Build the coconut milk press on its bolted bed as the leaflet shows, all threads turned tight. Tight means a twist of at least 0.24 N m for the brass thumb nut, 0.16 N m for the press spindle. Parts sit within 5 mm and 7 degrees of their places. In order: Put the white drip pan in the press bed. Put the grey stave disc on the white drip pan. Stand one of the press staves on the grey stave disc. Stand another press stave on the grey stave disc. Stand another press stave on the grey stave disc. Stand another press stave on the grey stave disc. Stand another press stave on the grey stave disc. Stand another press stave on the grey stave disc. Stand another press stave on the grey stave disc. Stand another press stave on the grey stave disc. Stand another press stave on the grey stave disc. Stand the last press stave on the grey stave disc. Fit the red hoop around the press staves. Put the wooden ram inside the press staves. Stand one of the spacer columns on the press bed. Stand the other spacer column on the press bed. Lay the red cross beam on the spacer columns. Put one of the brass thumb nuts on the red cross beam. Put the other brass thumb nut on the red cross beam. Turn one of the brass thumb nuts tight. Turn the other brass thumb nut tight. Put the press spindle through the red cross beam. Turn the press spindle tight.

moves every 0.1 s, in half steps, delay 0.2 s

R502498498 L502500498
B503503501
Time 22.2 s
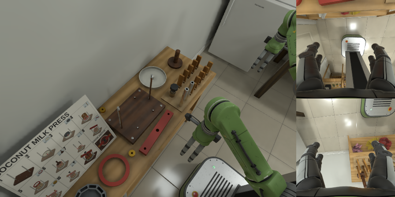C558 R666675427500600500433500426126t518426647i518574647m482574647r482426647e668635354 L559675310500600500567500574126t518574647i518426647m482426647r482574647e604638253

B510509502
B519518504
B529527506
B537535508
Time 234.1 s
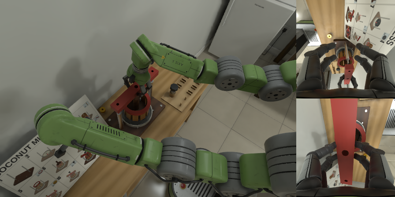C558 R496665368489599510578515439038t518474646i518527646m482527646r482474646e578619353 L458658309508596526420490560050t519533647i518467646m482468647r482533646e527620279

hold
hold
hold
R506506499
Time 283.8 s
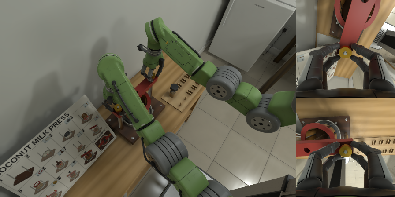C558 R513670391500600500556500583027t518478647i518521647m482522647r482479647e574625347 L477670344500600500597500474027t518522646i518478646m482478646r482521647e521632285

hold
hold
Rt500504500i500497500m500497500r500503500 Lt500498500i500502500m500502500r500497500
R502498498502502502500t500509500i500491500m500491500r500509500 L501498496502502500500t500492500i500508500m500508500r500492500
Rt500506500i500495500m500489500r500505500 Lt500496500i500503500m500503500r500497500
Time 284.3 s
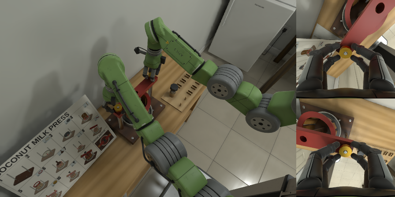C558 R513670391500600500538500592027t518478647i518521647m482522647r482479647e575623346 L477670344500600500600500494027t518522646i518478646m482478646r482521647e521633286

R502500498500504500500t500506500i500494500m500494500r500506500 L502498498500504500500t500495499i500508498m500508498r500492498
R502500498500512500500t500502499i500498499m500498499r500502499 L502498498500512502500t500498500i500502500m500502500r500498500
R502500498500526500500t500506497i500492496m500493496r500509496 L502500498500526502500t500496500i500504500m500504500r500496500
R502498498500560500500t500510495i500487494m500486493r500514494 L502500498500560500500t500496501i500498501m500503501r500502501
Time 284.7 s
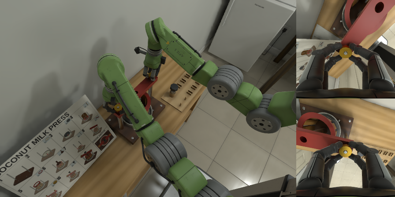C558 R513670391500600500540500592013t518486647i518515647m482514647r482485647e575624346 L477670344500600500600500493016t518516646i518484646m482484646r482516646e521633286

R502498498500594500500t500511495i500486494m500484493r500515494 L502500498500592500500t501500500i500501500m500502500r500499500
R502496498500610500500i500486494m500484493r500514494 L501498496500610500500t500495497i500509496m500507496r500490496
R502496498500614500500t500512495i500484493m500482492r500516493 L501498496500614500500t500490495i500518493m500515493r500481492
R502496498500614502500t500513494i500482492m500480491r500518492 L502498498500614500500t499485493i500524489m500521490r500477489
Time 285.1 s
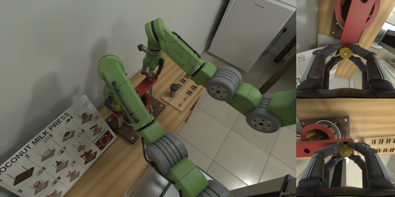C558 R513671391500600500572500569007t518488646i518511645m482513646r482488645e574626346 L477670344500600500589500454012t519512647i518484647m482488646r482516647e521632285

R502496498500614502500t500514494i500481491m500479490r500519491 L502496498500614500500t499487494m500519491
R502496498500614500500 L504496497500614502500
R502496498500614500500t499513494 L504496497500614502500t499488494m500518491
R502496498500614500500 L504496497500614500500
